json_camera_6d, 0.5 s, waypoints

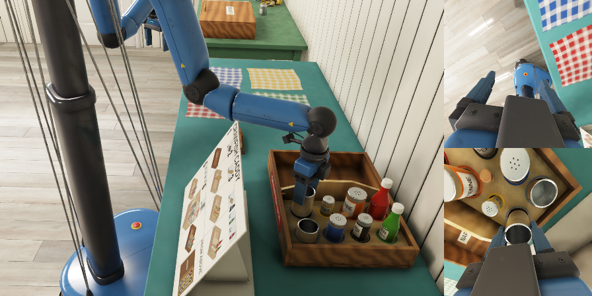R 223 123 1030, -4 83 56, -66 40 -63, 52. L -283 -451 1682, -4 82 56, 79 37 -49, 94. Base. Camera 799, 4 -82 -57
{"right": {"position": [0.223, 0.123, 1.030], "rotation": [0.746, 0.400, -0.533, -0.665, 0.399, -0.631], "gripper": 0.052}, "left": {"position": [-0.283, -0.451, 1.682], "rotation": [0.612, -0.427, 0.666, 0.790, 0.372, -0.487], "gripper": 0.094}, "base": [0.000, 0.000, 0.000]}

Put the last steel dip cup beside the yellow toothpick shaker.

{"right": {"position": [0.224, 0.132, 1.037], "rotation": [0.747, 0.396, -0.534, -0.664, 0.400, -0.632], "gripper": 0.042}, "left": {"position": [-0.284, -0.451, 1.683], "rotation": [0.612, -0.427, 0.666, 0.790, 0.372, -0.488], "gripper": 0.094}, "base": [0.000, 0.000, 0.000]}
